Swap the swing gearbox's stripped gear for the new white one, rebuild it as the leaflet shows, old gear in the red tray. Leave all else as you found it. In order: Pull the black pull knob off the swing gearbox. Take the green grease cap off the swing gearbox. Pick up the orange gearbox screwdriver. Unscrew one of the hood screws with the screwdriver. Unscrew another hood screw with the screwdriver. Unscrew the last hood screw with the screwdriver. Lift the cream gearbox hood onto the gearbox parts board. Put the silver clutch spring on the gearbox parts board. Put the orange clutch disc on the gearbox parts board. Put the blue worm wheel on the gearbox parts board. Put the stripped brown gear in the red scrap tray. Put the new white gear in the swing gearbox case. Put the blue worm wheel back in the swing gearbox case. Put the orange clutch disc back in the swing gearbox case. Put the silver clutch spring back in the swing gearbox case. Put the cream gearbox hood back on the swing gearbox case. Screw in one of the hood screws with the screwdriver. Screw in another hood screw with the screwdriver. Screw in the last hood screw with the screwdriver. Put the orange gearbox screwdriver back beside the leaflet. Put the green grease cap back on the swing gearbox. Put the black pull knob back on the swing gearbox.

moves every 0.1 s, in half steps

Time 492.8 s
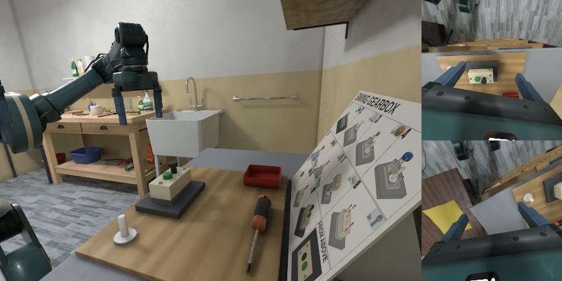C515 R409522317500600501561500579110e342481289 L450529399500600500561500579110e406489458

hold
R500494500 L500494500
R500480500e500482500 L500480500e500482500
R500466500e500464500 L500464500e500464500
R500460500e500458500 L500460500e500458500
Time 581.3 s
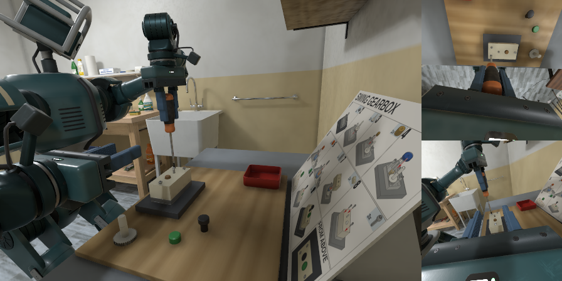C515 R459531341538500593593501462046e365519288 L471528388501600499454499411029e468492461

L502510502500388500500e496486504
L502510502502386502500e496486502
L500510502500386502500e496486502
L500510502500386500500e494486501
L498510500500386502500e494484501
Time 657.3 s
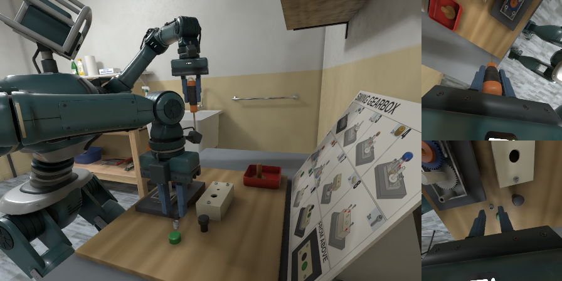C515 R476572346499600500593501462028e417511302 L485521425499600498400499508029e448461492

R500550500
R500536500
R500518500
R500504500
hold
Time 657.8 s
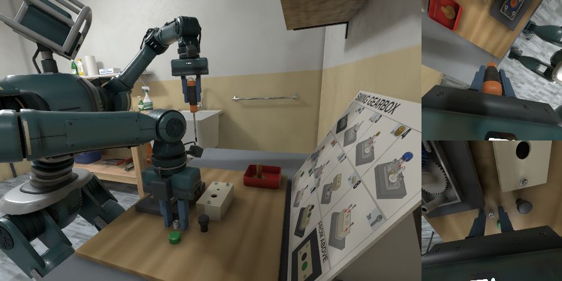C515 R476578346499600500593501462028e417514302 L485521425499600498400499508029e448461492

hold
hold
R500500500500500500472
hold
hold
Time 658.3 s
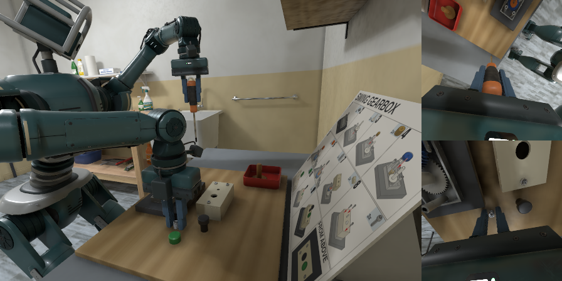C515 R476578346499600500593501462014e417514302 L485521425499600498400499508029e448461492

hold
hold
hold
R500496500
R500478500e496484498
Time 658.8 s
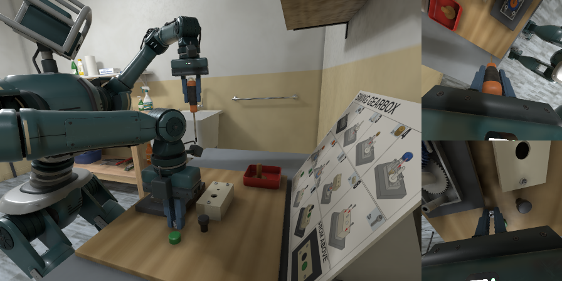C515 R476577346499600500593501462011e417514302 L485521425499600498400499508029e448461492

R500454500e498476500
R500426504e498464502
R499410512e501462506
R494418542
R488442571
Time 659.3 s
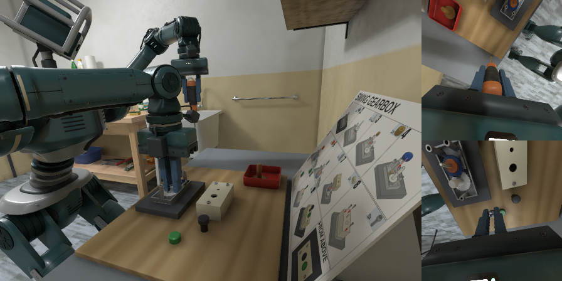C515 R475557353499600500593500462011e418506304 L484521425499600498400499508029e448461492

R486468593
R485490603
R488500597500500500500
R489504581
R491508555
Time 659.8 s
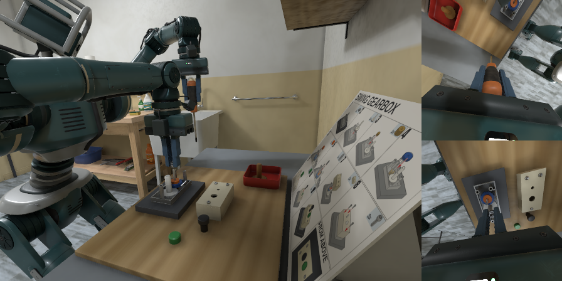C515 R472555377499600499593500462011e430502315 L485521425499600498400499508029e448461492

R495512530
R499508512
R500504504
hold
hold
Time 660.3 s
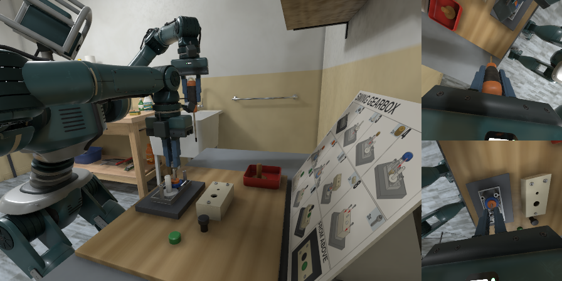C515 R472557380499600500593501462011e432503318 L485521425499600498400499508029e448461492

hold
R500504500
R500510502
R500514502
R500514500e498498498
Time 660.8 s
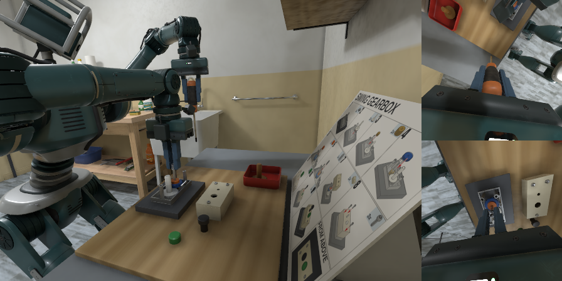C515 R472559380499600499593500462011e432504318 L485521425499600498400499508029e448461492

R498510500
hold
R500500500
hold
R500502500
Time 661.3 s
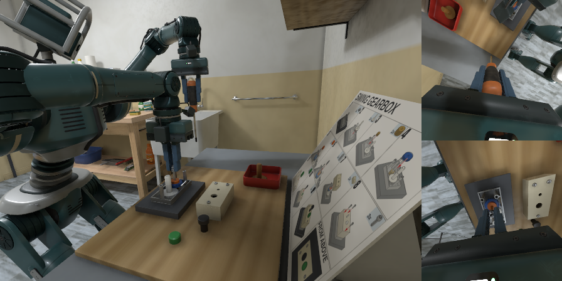C515 R472560380499600499593500462011e432503318 L485521425499600498400499508029e448461492

R500514500
R500526500
R500530500
R500526500
R500514500500500498500
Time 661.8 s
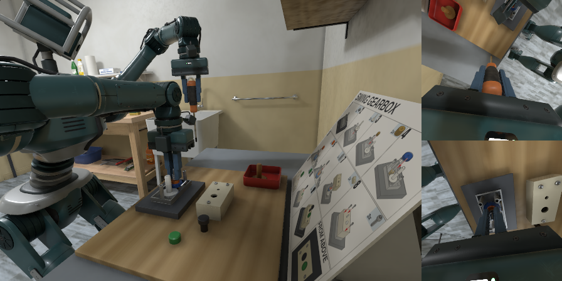C515 R472566380499600499593500462011e432506318 L485521425499600498400499508029e448461492

hold
hold
R500502500500500500540
R500502500500500500540
R500500500500500500540
